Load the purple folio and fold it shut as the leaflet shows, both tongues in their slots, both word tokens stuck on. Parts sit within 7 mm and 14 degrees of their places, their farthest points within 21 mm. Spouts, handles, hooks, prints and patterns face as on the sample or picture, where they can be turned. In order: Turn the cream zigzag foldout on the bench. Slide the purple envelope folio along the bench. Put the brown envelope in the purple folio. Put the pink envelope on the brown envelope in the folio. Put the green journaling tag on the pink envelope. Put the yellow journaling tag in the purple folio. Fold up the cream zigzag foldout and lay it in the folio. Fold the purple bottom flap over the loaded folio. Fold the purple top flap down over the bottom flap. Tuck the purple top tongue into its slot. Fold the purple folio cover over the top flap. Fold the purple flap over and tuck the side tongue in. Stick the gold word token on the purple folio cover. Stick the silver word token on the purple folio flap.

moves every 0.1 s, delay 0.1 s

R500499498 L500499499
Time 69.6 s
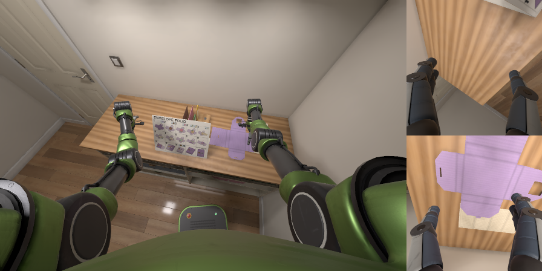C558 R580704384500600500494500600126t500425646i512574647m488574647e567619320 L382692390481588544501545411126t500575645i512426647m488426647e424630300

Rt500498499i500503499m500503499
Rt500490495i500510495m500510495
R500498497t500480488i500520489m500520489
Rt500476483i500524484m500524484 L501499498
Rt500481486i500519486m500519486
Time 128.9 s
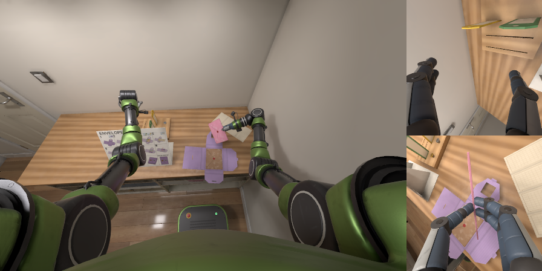C558 R538692380441578521574542552000t500492645i512507646m488507646e566642294 L389676409479577561486559421126t500575645i512426647m488426647e428626306

R499528446476514514500
R497529446475514514500
R493530447475514513500
R490530449476514511500
R489527459480512508500
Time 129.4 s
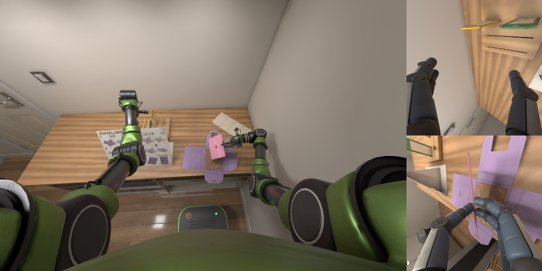C558 R536705357429570508570570514000t500492645i512507646m488507646e565649277 L389676410479577561485559421126t500575645i512426647m488426647e427626306

R490521469484509506500
R494513482490505504500
R497507490495503502500
hold
hold
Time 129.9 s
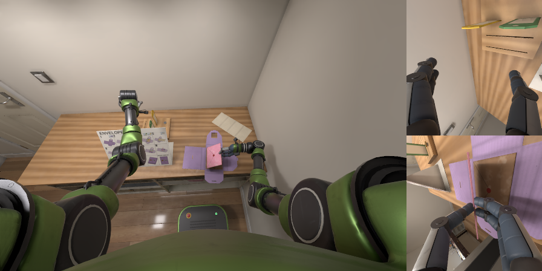C558 R533711349425566503566575497000t500492645i512507646m488507646e564651272 L389676410479577561485559421126t500575645i512426647m488426647e428626306

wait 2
R500499499500500500500
R500502499500501500500t500509496i500490495m500489495
R500508500500502500500t500507498i500492496m500490496
R501514500500502499500t500505498m500491496
R502516501500502498500i500493497m500492497
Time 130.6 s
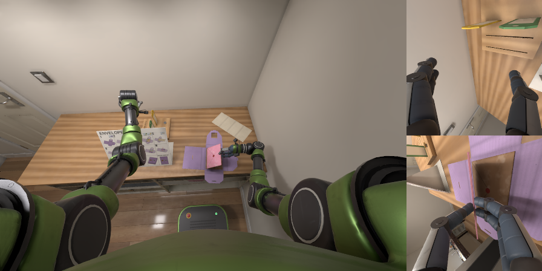C558 R533713349425567504566575496000t500492645i512507646m488507646e564651271 L389676410479577561486559421126t500575645i512426647m488426647e428626306

R504516500500502497500t500505498i500494497m500493497
R506516500499501496500i500495498
R508516499499501495500t500504499
R508515499500500495500i500495498m500493497
R507515498500500495500
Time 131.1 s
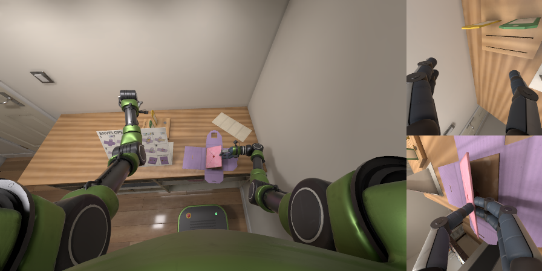C558 R535720350429570505570571494000t500491645i512507646m488507647e565650274 L389676410479577561485559421126t500575645i512426647m488426647e428626306

R506516498500500495500
R505516499500500494500
R504515499499500494500
R503512499t500503499m500493497
R502508498500500497500
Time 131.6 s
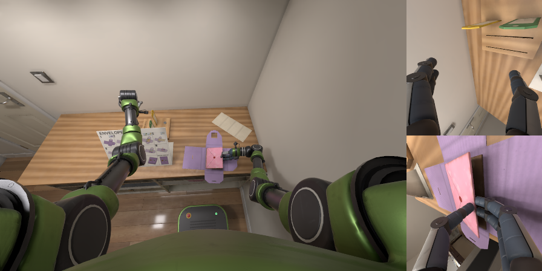C558 R538728349435576505576565494000t500492645i512509647m488509648e566649277 L389676410479577561485559421126t500575645i512426647m488426647e428626306

R501504499m500492496
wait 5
R499500499
hold
R499500499
hold
hold
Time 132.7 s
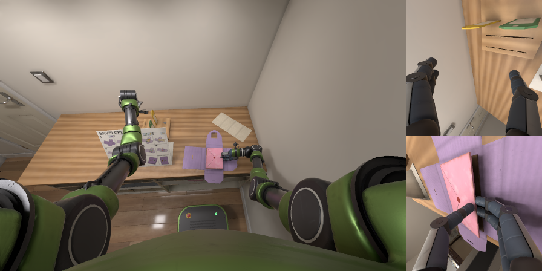C558 R538729349436576505576565494001t500492645i512510647m488509648e566649277 L389676410479577561485559421126t500575645i512426647m488426647e428626306

R500500499
R501500498500500499500t500502500i500495498m500494497
R501499498499500495500t500501500i500498499m500498499
R500498498499500490500t500499500i500501500m500501500
R499498499499500487500t500498500i500502500m500502500
R498498500499500486500t500496500i500503500m500502500
R498499499499500486500t500495500i500504499m500503499
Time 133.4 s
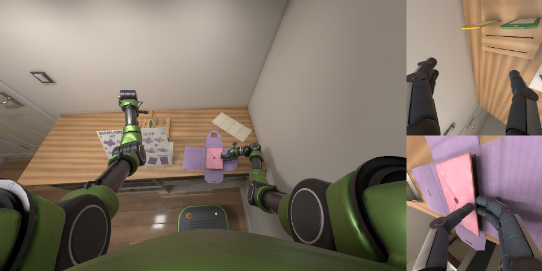C558 R538729349447584504584554493006t500489645i512512648m488512648e563651272 L389676410479577561486559421126t500575645i512426647m488426647e428626306

R498499499499500486500t500495500m500504499
R499500499499500486500m500503499
R499499500499500487500
R502499499499500489500
R504496499500500491500t500495501i500504500m500504500
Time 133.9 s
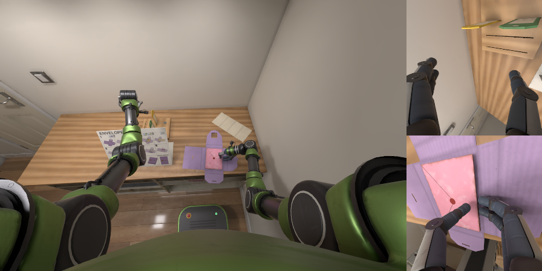C558 R538730349463593502593537493014t500485645i512516647m488516647e560652267 L389676410479577561486559421126t500575645i512426647m488426647e428626306

R507488498
R508479498i500503500
R508473498500500499500
R507474499
R505481499
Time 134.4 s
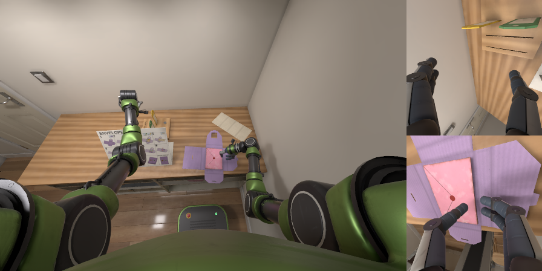C558 R541721349470595502595531493022t500480646i512519647m488519647e559653263 L389676410479577561486559421126t500575645i512426647m488426647e428626306

R503488499
hold
hold
R500499499
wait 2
R488498493501497501500 L500497497500503501500t500492500i500509500m500509500
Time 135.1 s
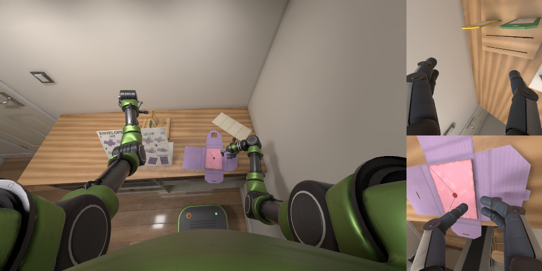C558 R542719349470595502595531493022t500480646i512519647m488519647e559653263 L389676410479577561486559421126t500575645i512426647m488426647e428626306

R474496486502494501500 L499496496499506502500t500488500i500512500m500512500
R458493475503489501500 L498494495499507503500t500489500i500511500m500511500
R450491468504487501500 L498493495499508503500t500489500i500511500m500511500
R454491468504487502500 L498493495499508503500t500489500i500511500m500511500
R465492473503490502500 L498493495499508503500t500489500i500511500m500511500
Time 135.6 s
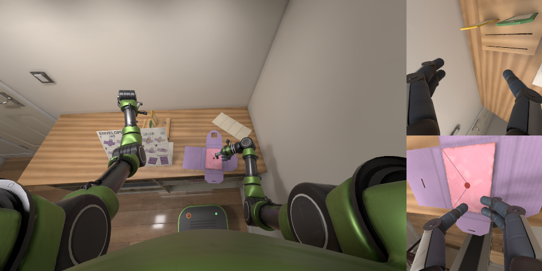C558 R527716340469595502595531506022t500480646i512519647m488519647e557654254 L389674408483577562477557422101t500560646i512442647m488442647e428627305

R480495483502494501500 L498494495499508503500t500489500i500511500m500511500
R492498492501497501500 L499494495499508503500t500489500i500511500m500511500
L499493495499509503500t500489500i500511500m500511500
L498493494499509503500t500489500i500511500m500511500
L498492494499508503500t500489500i500512500m500512500
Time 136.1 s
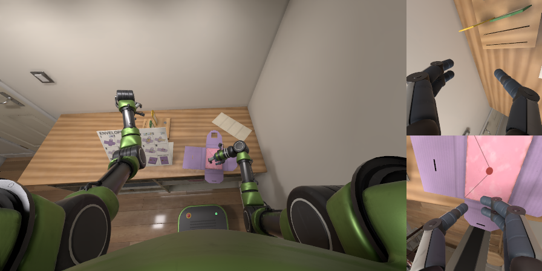C558 R520715335467594502594532514022t500480646i512519647m488519647e557654251 L388672407487577562464555424067t500543646i512458647m488458647e427629303

L498493493498508503500t500488500i500512500m500512500
L498492493498508502500t500488500i500512500m500512500
L498493493498509502500t500487500i500513500m500513500
L499492493499509502500t500496499i500503499m500503499
L499493493498508503500t500488496i500509497m500509497
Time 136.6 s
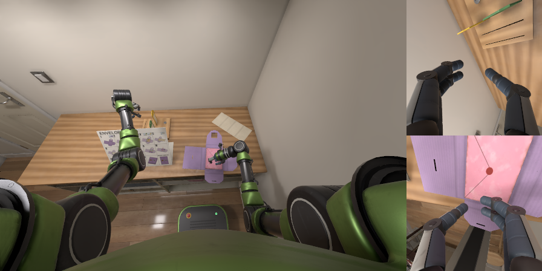C558 R520715335467594502594533514022t500480646i512519647m488519647e557654251 L387669404492579561452551429032t500525646i512476647m488476647e427630301

L499492493498508503500t500497499i500502499m500502499
L499492493498508503500t500489497i500509498m500509498
L500492493498508502500t500484494i500513496m500513496
L500492493499508502500t500502501i500499501m500499501
L500493493498508502500t500497500i500503500m500503500
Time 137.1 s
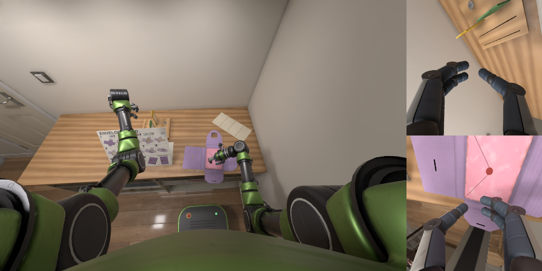C558 R520715335467594502594533514022t500480646i512519647m488519647e557654251 L387666402497580560442547434006t500510641i512487643m488487643e426631300

L500493493498509503500t500510504i500494503m500494503
L500493494498509503500
L500493494498508503500
L500492494498508503500
L501493494498508503500
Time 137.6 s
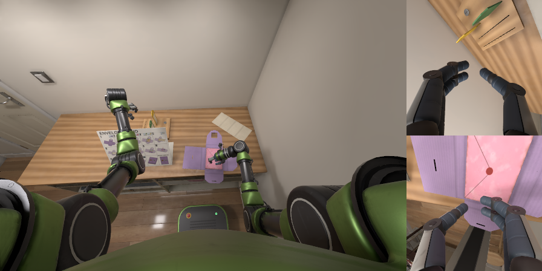C558 R520715335467594502594533514022t500480646i512519647m488519647e557654251 L386664400501582558433543440020t500519645i512482646m488482646e426632299

L501494495
hold
hold
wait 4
L500499500
hold
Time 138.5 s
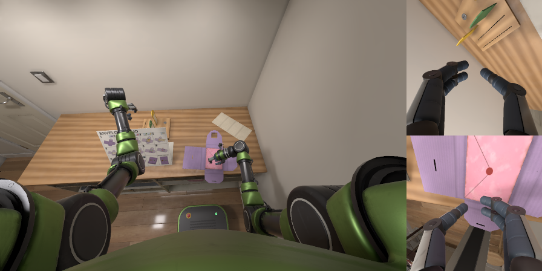C558 R520715335467594502594533514022t500480646i512519647m488519647e557654251 L386662398503583556428541444021t500520645i512481646m488481646e426632298

hold
hold
B500501499
B502503490
R500499499 B506505473
B510507456
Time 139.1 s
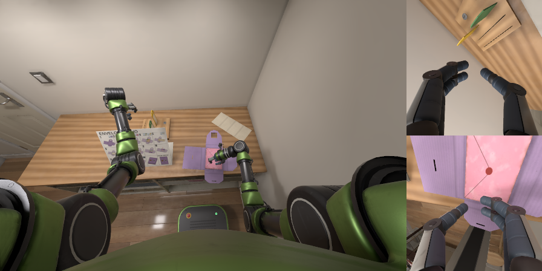C558 R520715336467594502594533514022t500480646i512519647m488519647e557654251 L386662399503583556428541444021t500520645i512481646m488481646e427632301

B512509445
B513510441
B512510444
L501498497 B510508454
B506505470
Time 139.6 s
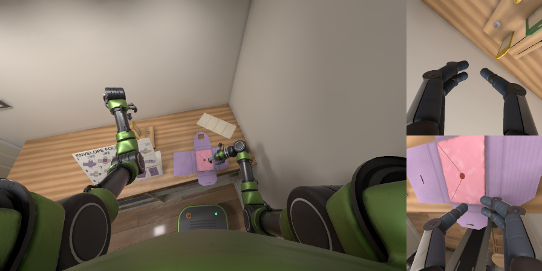C558 R520715335467594501594533514022t500480646i512519647m488519647e557654251 L386662398503583556428540444021t500520645i512481646m488481646e426632298

B502502486
B503503487
B507507473
B512512455
B515515445
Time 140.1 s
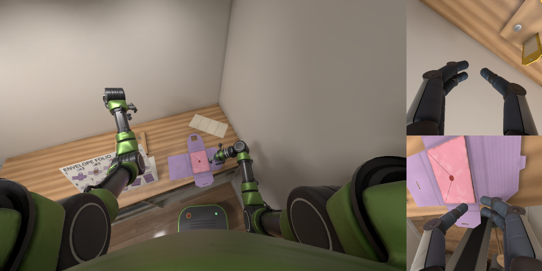C557 R520714336467594502593533514022t500480646i512519647m488519647e556654253 L386661399503582557428541444021t500520645i512481646m488481646e426632303

B516516442
B515514445
B512511455
B507507472
hold
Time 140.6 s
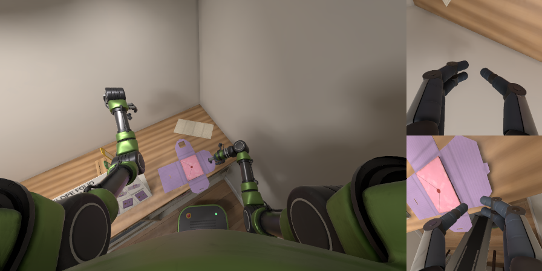C558 R521715334467594501594532514022t500480646i512519647m488519647e558654249 L387662398503583556428540444021t500520645i512481646m488481646e427632298

hold
hold
hold
hold
hold
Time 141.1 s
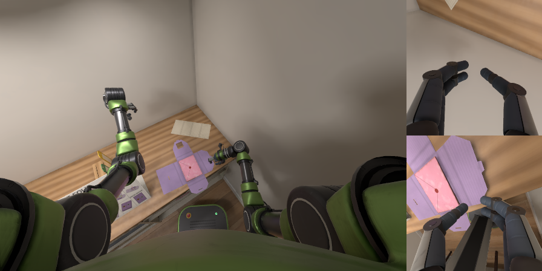C558 R520715336467594502594533514022t500480646i512519647m488519647e556654252 L386662399503583556428541444021t500520645i512481646m488481646e426632299

hold
hold
hold
L494502488496502501500
L485507477491504503500
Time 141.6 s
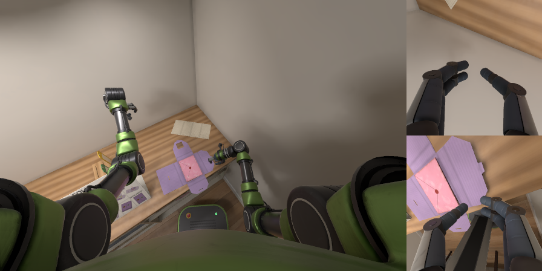C558 R520715335467594502594533514022t500480646i512519647m488519647e557654251 L386662398503583556428540444021t500520645i512481646m488481646e426632298

L475512462486507504500
L468514450483508504500
L466513441482509503500
L466512436482508502500
L467511434484507501500
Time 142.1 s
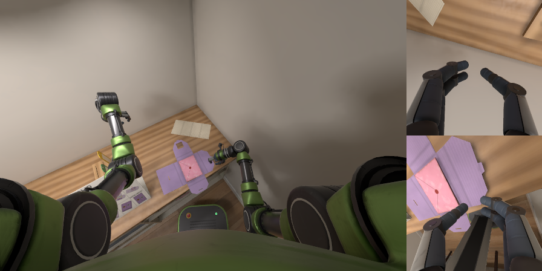C558 R520715335467594502594533514022t500480646i512519647m488519647e557654251 L374668379504593536420524445021t500520645i512481646m488481646e422635292

L469512433486506500500
L470513433488505499500
L472515432489503498500
L473517432490502498500
L475519432492501498500
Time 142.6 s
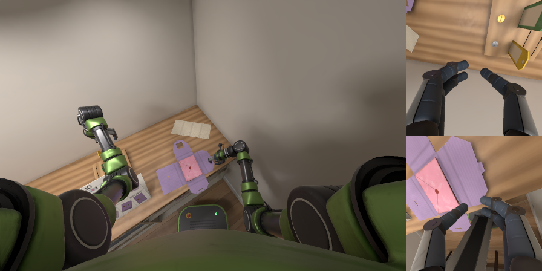C558 R520715335467594502594533514022t500480646i512519647m488519647e557654251 L361674349507598517416515448021t500520645i512481646m488481646e419641280

L477521433493500499500
L480522436494499499500
L485519448495498499500
L490514462
L495508477
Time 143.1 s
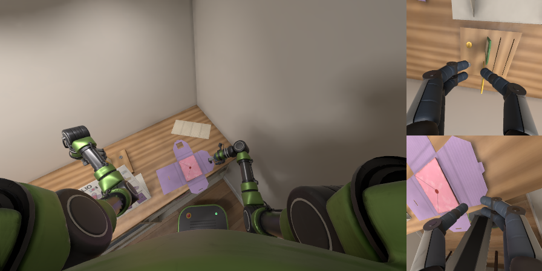C558 R520715336467594502594533514022t500480646i512519647m488519647e557654252 L351683323510599508417512446021t500520645i512481646m488481646e421646268

L498504488499500500500
hold
L501500498
hold
hold
L501499499
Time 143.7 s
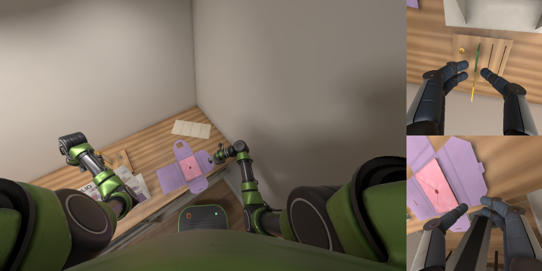C558 R520715336467594502594533514022t500480646i512519647m488519647e557654252 L350685319510599507417512446021t500520645i512481646m488481646e421647267

hold
L502499499
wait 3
L500506499
L500513500
L500517500
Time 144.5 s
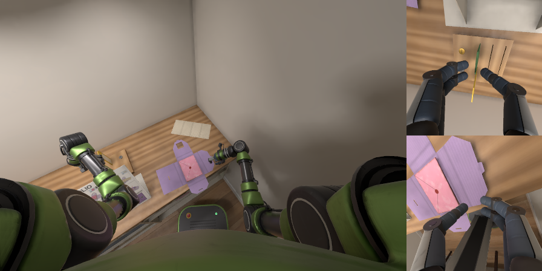C558 R520715336467594502594533514022t500480646i512519647m488519647e557654252 L350687319510599507417512446021t500520645i512481646m488481646e421647266

L500516500
L500515500
L501513499
L501508499
hold
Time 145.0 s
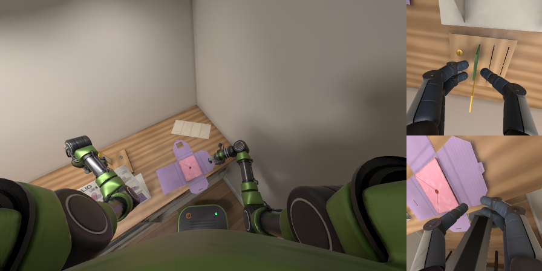C558 R520715336467594502594533514022t500480646i512519647m488519647e557654252 L350694319510599506417512446021t500520645i512481646m488481646e422647266

hold
Lt500497500i500504500m500504500
hold
Lt500496500i500505500m500505500
Lt500496500i500505500m500505500
Li500505500m500505500
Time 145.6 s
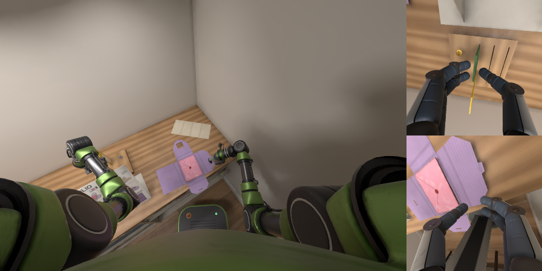C558 R520715336467594502594533514022t500480646i512519647m488519647e557654252 L350694319510599507417512446014t500517645i512486646m488486646e422647266

Lt500496500i500505500m500505500
Lt500496500i500505500m500505500
Li500505500m500505500
Lt500496500i500505500m500505500
Lt500496501i500504500m500504500
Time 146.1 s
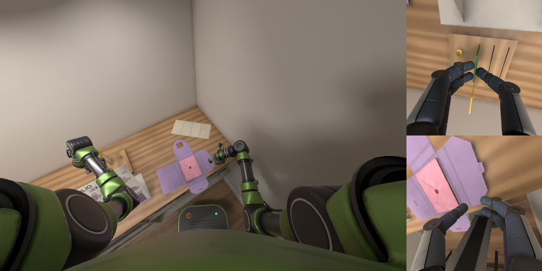C558 R520715336467594502594533514022t500480646i512519647m488519647e557654252 L350694319510599507417512446002t500511645i512493647m488493647e422647266

Lt500498499i500502499m500502499
Lt500493496i500506497m500506497
Lt500487492i500511494m500511494
Lt500486492i500511494m500511494
Lt500486494i500512495m500511495
Lt500487494i500511495
L501499499
Lm500511495
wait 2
L501489499
L501479500
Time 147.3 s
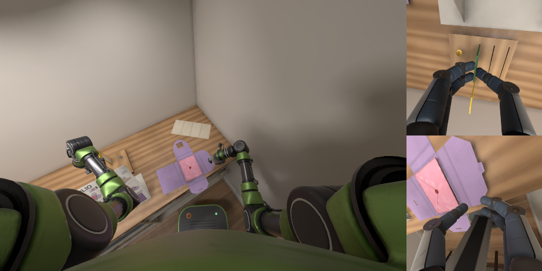C558 R520715336467594502594533514022t500480646i512519647m488519647e557654252 L350694319510599507417512446000t500509644i512495646m488494646e422647266

L504467502500502500500
L510463506499505499500
L525469518499512496500
L541480531498519494500
L555490539498525491500
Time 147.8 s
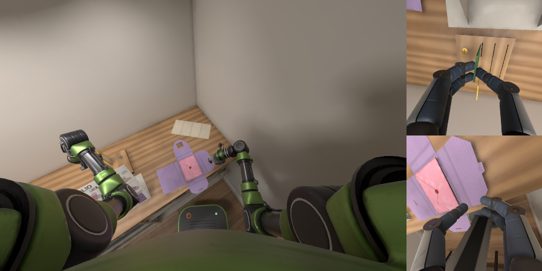C558 R520715336467594502594533514022t500480646i512519647m488519647e557654252 L355681323513599505413513453000t500509644i512495646m488494646e422646269

L562495539497528490500
L567498536497529489500
L569501531497529488500
L571504526496529487500
L572507522495529486500
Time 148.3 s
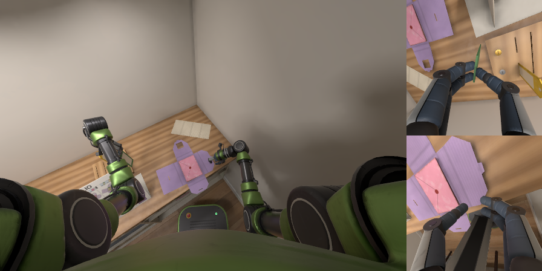C558 R520715335467594502594533514022t500480646i512519647m488519647e557654251 L383680339527596491404527492000t500509644i512495646m488494646e428646274

L573510517495529485500
L574512513494529485500
L574514508494528484500
L574516505493528484500
L573518500493527484500
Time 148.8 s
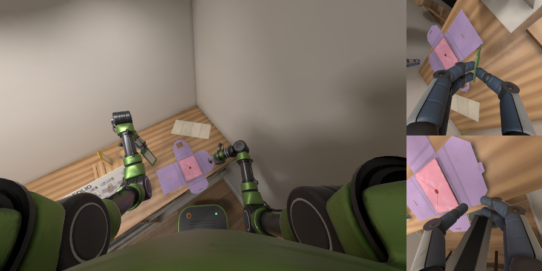C558 R520715335467594502594533514022t500480646i512519647m488519647e557654251 L412684345538588470415545526000t500509644i512495646m488494646e434646277

L573520497493527483500
L573522492492526483500
L572523489492525483500
L570524486492523483500
L566524484493521483500
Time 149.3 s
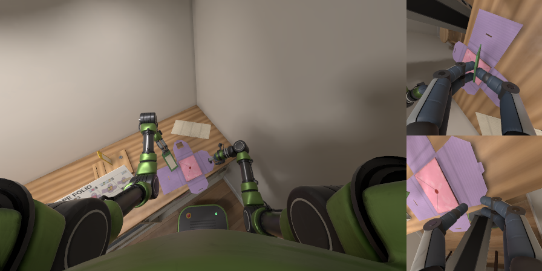C558 R520715335467594502594533514022t500480646i512519647m488519647e557654251 L447694343539571441448570550000t500509644i512495646m488494646e444646281

L554520485494516486500
L539515488496511490500
L523509493498506494500
L511504496499503496500
L504501498
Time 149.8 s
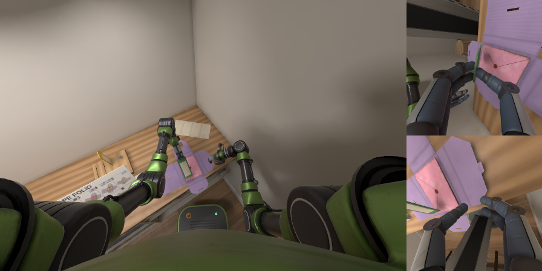C558 R520715335467594502594533514022t500480646i512519647m488519647e556654251 L466701338537560429471580552000t500509644i512495646m488494646e448645282

hold
L500500499
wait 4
L499499499
hold
hold
hold
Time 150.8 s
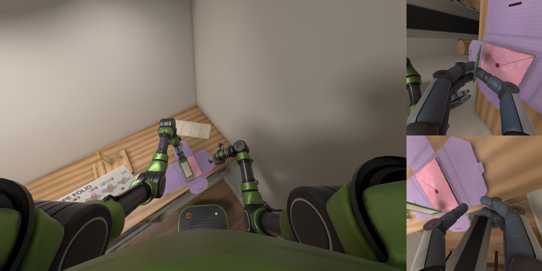C558 R520715335467594502594533514022t500480646i512519647m488519647e557654251 L467701338537559428473581552000t500509644i512495646m488494646e448645282

L500506499t500490496i500510496m500509496
L499512498t500492497i500508496m500508497
L499516499t500494498i500507497m500506497
L498517500501500501500t500494498i500506497
L497516503502500502500t500495498i500505498m500505498
L496515506504500502500
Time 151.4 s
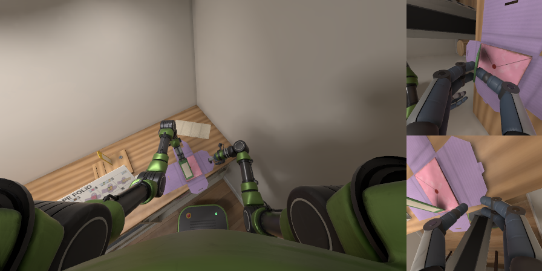C558 R520715335467594502594533514022t500480646i512519647m488519647e557654251 L467707338537559428473581552000t500510645i512494646m488494646e448644283

L496514508505500502500t500496498i500504498m500504498
L496514508506500503500
L496514508506500503500t500496499m500504499
L496514507505500503500m500503499
L496515506505500503500i500503499
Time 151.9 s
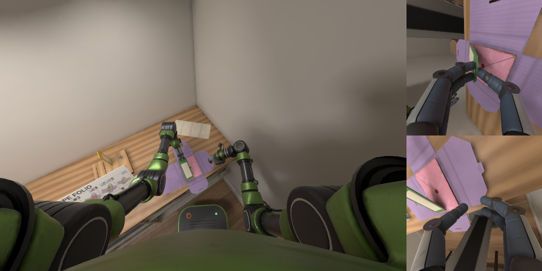C558 R520715335467594502594533514022t500480646i512519647m488519647e556654251 L465714342535565433470576558000t500511645i512495646m488494646e448644285

L496515506505500503500
L497516505506500502500t500494498
L497516505506500502500
L497517503505500503500
L497516503505500503500
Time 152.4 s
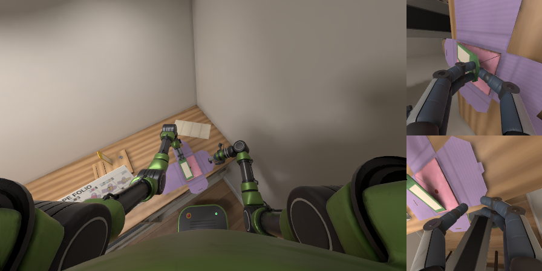C558 R520715335467594502594533514022t500480646i512519647m488519647e556654251 L463721345532571438467570563001t500512646i512494646m488494646e448643285

L498516502505500503500
L499514501505500502500
L499510500504500502500
L499506500t500491496i500502500m500502500
hold
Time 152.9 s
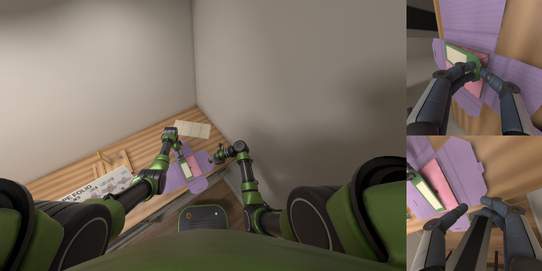C558 R520715335467594502594533514022t500480646i512519647m488519647e556654251 L462727346530576442465565567004t500516647i512494646m488494646e448643285

L500501500
hold
hold
L502500499
L503500499502500501500t500492496i500502499m500502499
L503499498505500503500t500497499i500501500m500501500
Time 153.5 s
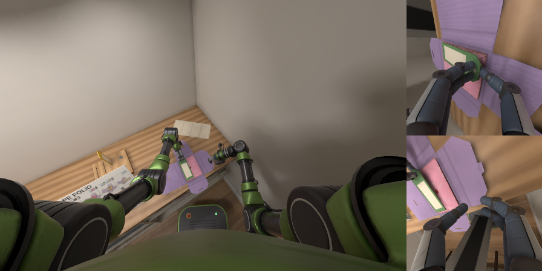C558 R520715335467594502594533514022t500480646i512519647m488519647e557654251 L463728346530576442465565567005t500516647i512494646m488493646e448643285

L502498497509500505500t500501500i500499500m500499500
L501498497512500506500t500502500i500497500m500498500
L501499497513500506500t500503499i500496500m500496500
L500500497513500506500t500503499i500495500m500495500
L501500498513500507500i500494500m500493500
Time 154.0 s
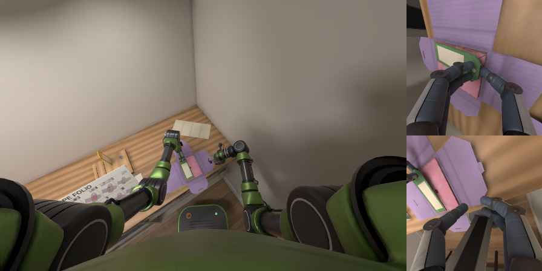C558 R520715335467594502594533514022t500480646i512519647m488519647e556654251 L463728346523586455460550577013t500520647i512490646m488490646e449648274

L501500498513500507500t500499499m500495500
L501500498512500506500t500496499
L500499500510501505500
L498496503508500504500t500501499i500495500m500496500
L497488505
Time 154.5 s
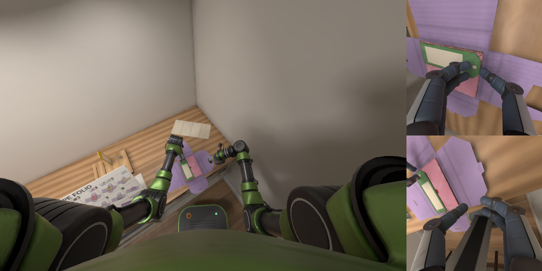C558 R520715336467594502594533514022t500480646i512519647m488519647e556654252 L463728346515594470457533584016t500518646i512485646m488484646e450651265

L496479506503500501500
L496474505
L497474504
L498480503
L499488501
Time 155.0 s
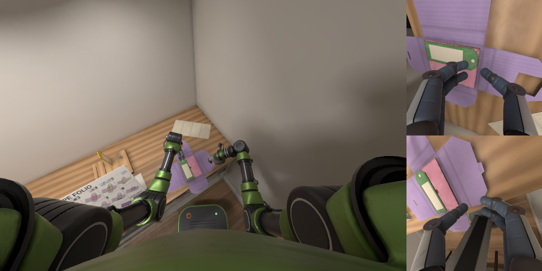C558 R520715335467594502594533514022t500480646i512519647m488519647e556654252 L462718349514595473456530585022t500520645i512481646m488481646e449651264

hold
hold
hold
L486499500497495501500
L470499500495490501500
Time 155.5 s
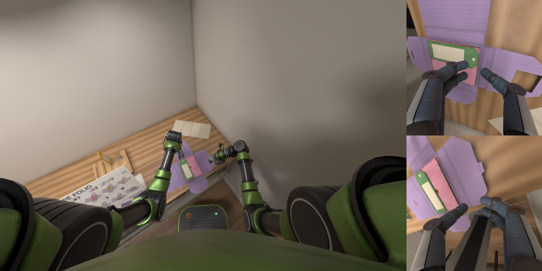C558 R520715335467594502594533514022t500480646i512519647m488519647e556654252 L460717349514595472455531584022t500520645i512481646m488481646e449651264

L450498501492483502500
L436497500490478502500
L427493499490474503500
L424488497492472504500
L425483496494472506500
